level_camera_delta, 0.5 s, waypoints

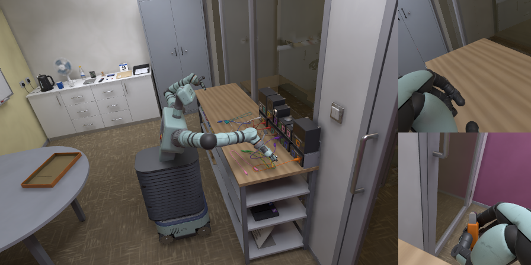R 326 914 1195, 56 82 10, 18 0 -98, 0, tips 19 42 81, 16 48 93, 6 38 53. L -43 770 2122, 52 85 3, 7 0 -100, 15, tips 14 -20 91, 14 -59 92, 6 -36 62. Base. Camera 1013, -7 49 87, 99 13 0

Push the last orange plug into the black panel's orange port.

R490550491500501499500t500516492i507471470m499499499 L501500500500500500500t500500500i500500500m500500499 B500500500
